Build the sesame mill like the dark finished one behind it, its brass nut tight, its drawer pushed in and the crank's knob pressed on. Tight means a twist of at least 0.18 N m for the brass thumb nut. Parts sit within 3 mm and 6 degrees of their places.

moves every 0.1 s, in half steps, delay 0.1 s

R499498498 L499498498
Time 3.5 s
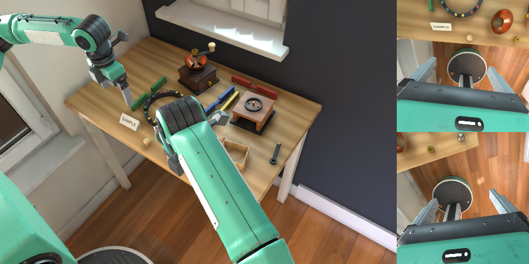C552 R483653340500600501574500433110e518613255 L422657416499600501574501433110e336614446

L504506499
L513516497
L532538496
L551558494
L565576493
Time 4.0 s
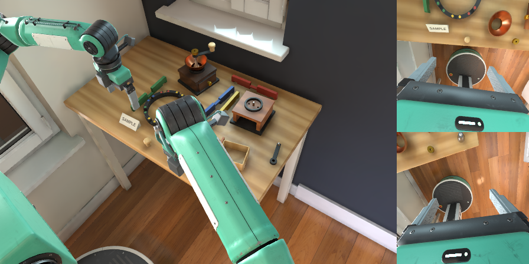C552 R483653340500600501574500433110e518613255 L427663415499600500574501433110e339615446

L571582493
L572584492e572536492
L572584492e570536489
L574586491e576542484
L575586493e574544481
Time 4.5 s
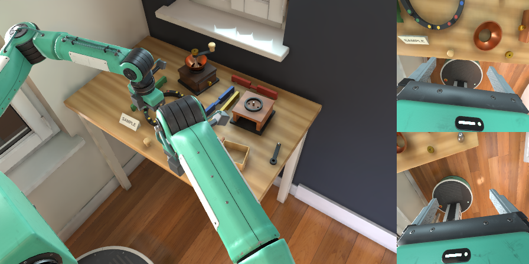C552 R483653340500600501574500433110e518613255 L446685413499600500574501433110e357624445

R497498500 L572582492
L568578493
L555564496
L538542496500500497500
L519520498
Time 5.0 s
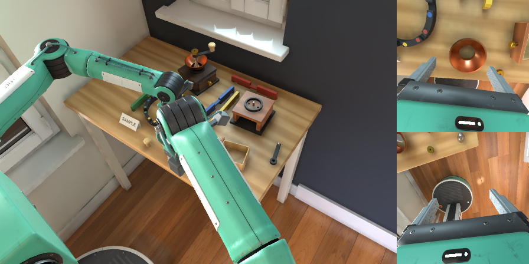C552 R483653340500600501574500433110e518613255 L463705412499600500574501432110e375636439

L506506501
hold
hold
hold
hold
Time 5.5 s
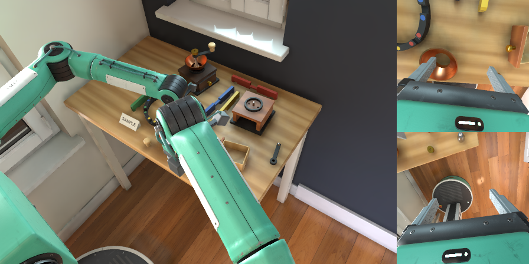C552 R483653340500600501574500433110e518613255 L465707412500600500574500432110e377638438

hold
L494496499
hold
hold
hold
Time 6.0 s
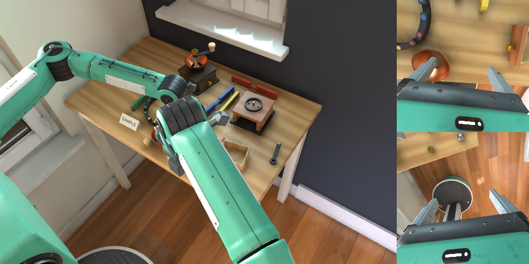C552 R483653340500600501574500433110e518613255 L465707412500600500574500432110e377638438

L482498506
L463498514
L434498526e442494527
L416498532e422494533
L425498527e430496527
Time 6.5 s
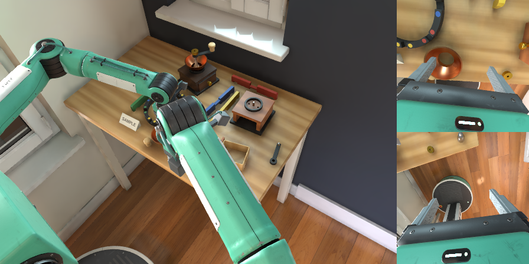C552 R483653340500600501574500433110e518613255 L455707415500600500574500432110e370637442

L449498519
L475498510498498501500
hold
hold
hold
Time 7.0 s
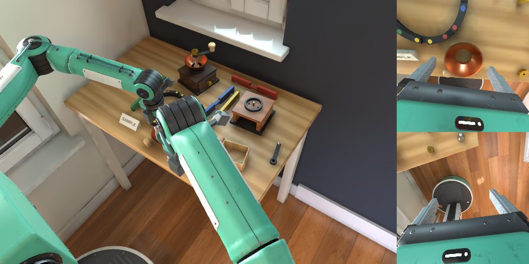C552 R483653340500600501574500433110e518613255 L446707419500600499574500433110e359637446

L499500498
L499504498
L499516498500502500500
L499526498
L499532498
L497534500
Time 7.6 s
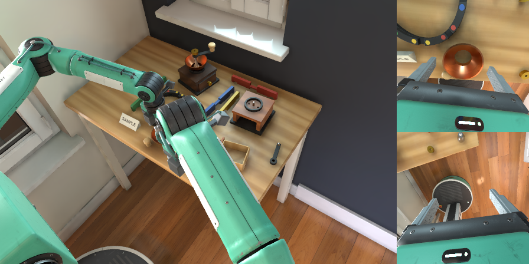C552 R483653340500600501574500433110e518613255 L447710419500600499574500433110e359638445

L497526500
L497516500502500499460
L499508498502500499460
L496502498500500500460
L497500500500500500490
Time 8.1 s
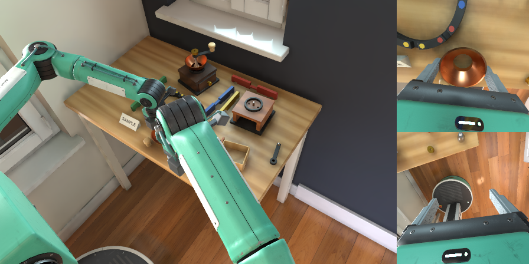C552 R483653340500600501574500433110e518613255 L447716419500600500574500432091e360642445

L497500500500500500490
L499500498500500500490
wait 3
L497490500
L497480500
Re501500502 L499458498e500476500
L499444498e502466499
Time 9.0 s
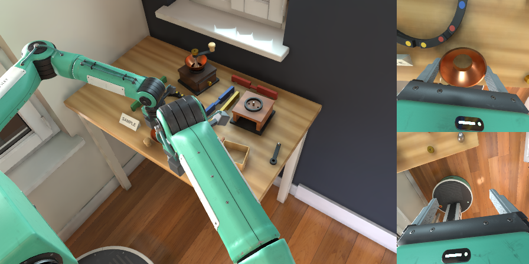C552 R483653340500600501574500433110e518613255 L447714419500600500574500432091e359641445

L499434498
L497438500
L497452500
L498468501
L499484498
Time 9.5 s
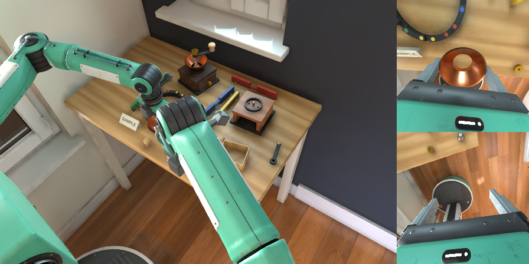C552 R483653340500600501574500433110e518613255 L446700419500600500574500432091e358633445

L499492498
hold
hold
L497498500
B505495500
B515485500
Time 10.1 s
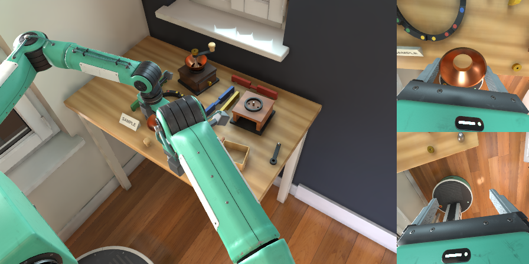C552 R483653340500600501574500433110e518613255 L447699419500600500574500432091e358633445

B525474500
B534466500
B540460500
B544456500
B543456500
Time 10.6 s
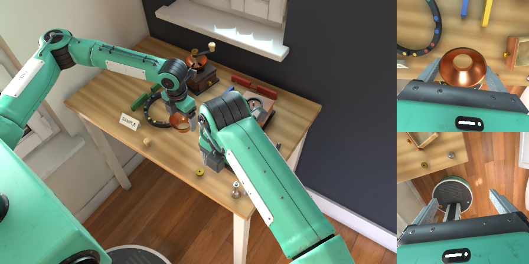C552 R502653341500600501574500433110e538613256 L466699420500600500574500432091e378633446

B540459500
B535464500
B528472500
B519482500
B508492500
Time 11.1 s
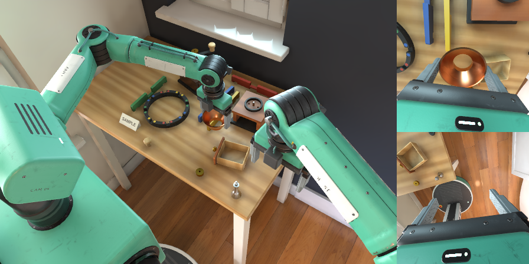C552 R533653342500600501574501433110e566613257 L496699421499600500574500433091e406632447

hold
hold
hold
hold
hold
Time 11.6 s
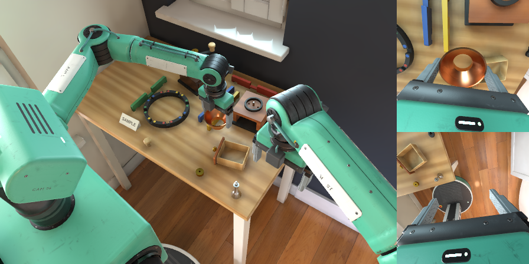C552 R533653342500600501574500433110e569613257 L496698421500600500574500432091e408632448

hold
hold
R488510507 L497490500
R479528516 L500482500
R465554530 L504472502
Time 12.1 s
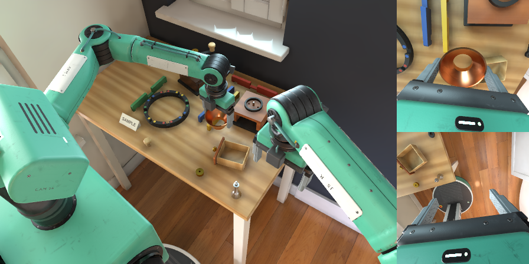C552 R532655343500600501574500433110e569613258 L497698421500600500574500433091e409632448

R453574541 L511464507
R444584548e506516579 L532466521
R442586550500500500460e502518584 L554474537
R442588550500500500460e500524588 L576484550
R445586547501500502460e496532586 L587492557
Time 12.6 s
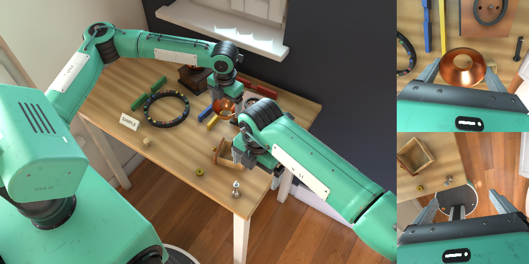C552 R520675354501600500574499433098e570617274 L506691427499600500574500433091e414630446

R450582544501500502462e494534580 L590494557
R457572536e491534570 L582494553
R470552523 L562492541500498497500
R486530511 L538496523
R494512502 L516496511
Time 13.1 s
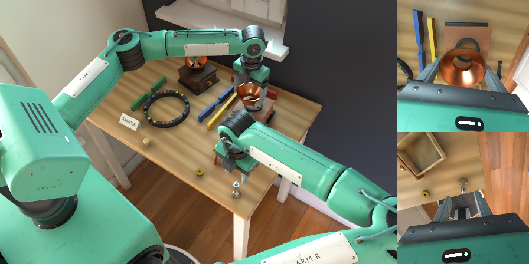C552 R510693364500600500574500433049e568624293 L525690440499600499574500433091e432631437

hold
hold
hold
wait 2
L498498497
R498496497 L499498496
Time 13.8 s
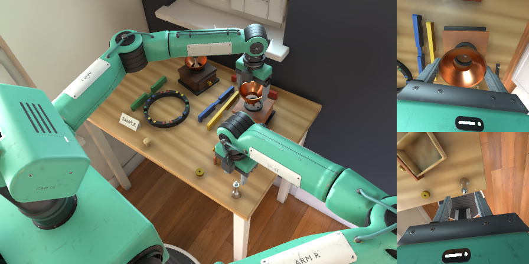C552 R510695364500600500574500433049e569625294 L527690441500600500574500433091e434632436

hold
hold
hold
L500498500
L503500500
L504504499
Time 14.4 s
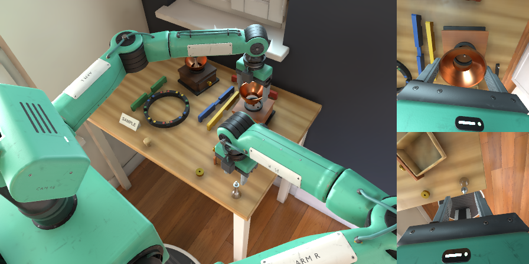C552 R509695364500600500574500433049e569625294 L528690441500600500574500433091e435632436

L504506499
L504510499
L503514500
L500516500
L497514500
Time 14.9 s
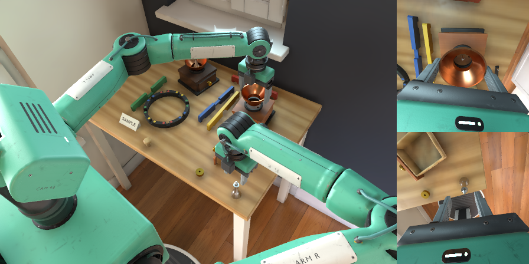C552 R510695364500600500574500433049e569625294 L530693441500600499574500433091e436634435

L496510498
L496506498
hold
L499498498
hold
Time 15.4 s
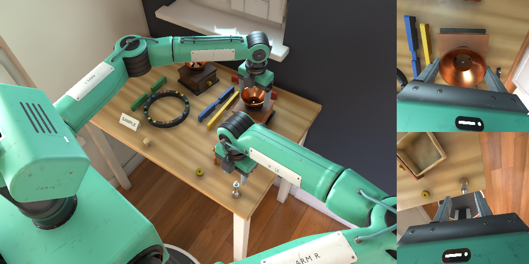C552 R509695364500600500574500433049e569625294 L529696441500600500574500433091e436636435

hold
L497498500
L497500500
L497504500
L499508498
L499508498
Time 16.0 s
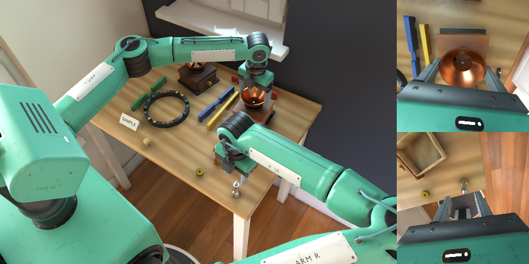C552 R509695364500600500574500433049e569625294 L530697441500600500574500433091e437636435

L499504498500500500520
L496500498
L496498498
L497490500e502492496
R498500501 L497480500
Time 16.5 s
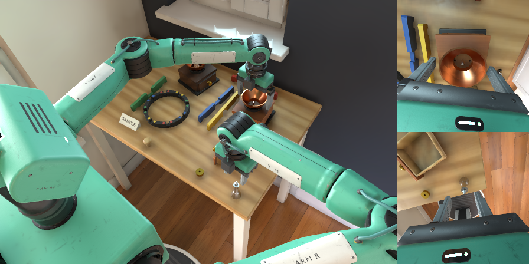C552 R509695364500600500574500433049e569625294 L530698441500600500574500433110e437637435

R500500500 L496462498
R500500500 L488452494
L467458490
L442476487
L415498482e426494542
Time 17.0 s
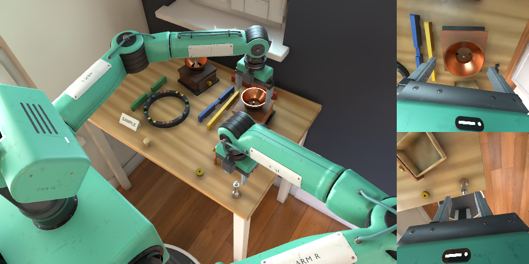C552 R510695364500600500574500433049e569626294 L527690440500600500574500433110e434632436

L400512476500500500500e415496543
L392520475e408502541
L392524472500500500460e410506534
L391526473500500500460
L391524473501500502460
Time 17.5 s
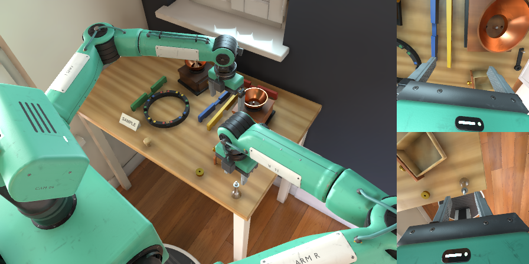C552 R510695364500600500574500433049e569626294 L502693434501600500574500433105e410631447

L391524473500500503472
L392526472
L391526473e409510510
L394526474e412508504
L392524472500500500500e409510500
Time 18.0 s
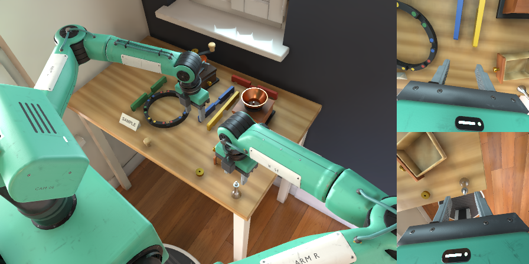C552 R510695364500600500574500433049e569626294 L474700427500600500574500433055e385633452

L392524472
L392524472
L394526474
L398524475
L405522475
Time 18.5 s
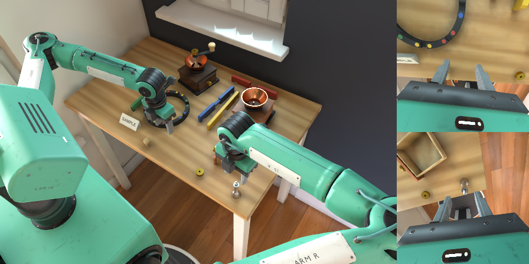C552 R510695364500600500574500433049e569626294 L446707420501600500574500433055e359637450

L430516481
L455510487
L479504493e489494493
L495500496501500502500e503494500
hold
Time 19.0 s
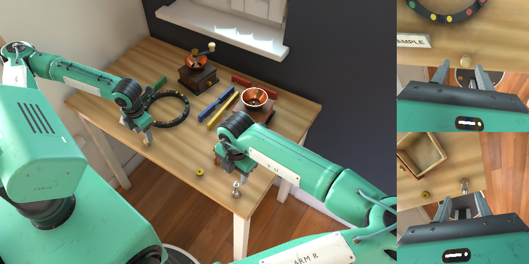C552 R510695364500600500574500433049e569626294 L430711416501600500574499433055e343639445

hold
hold
hold
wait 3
R500500497
R502502496 L500498497
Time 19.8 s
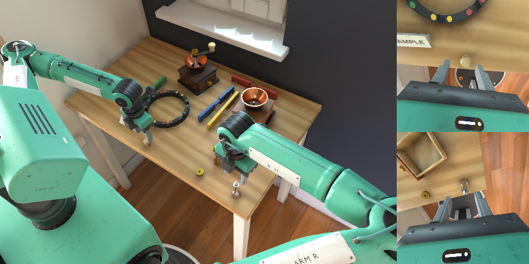C552 R510695364500600500574500433049e569626294 L430711416500600500574500433055e344639445

R502510493
R503518490
R502528493
R502536496
R499540498
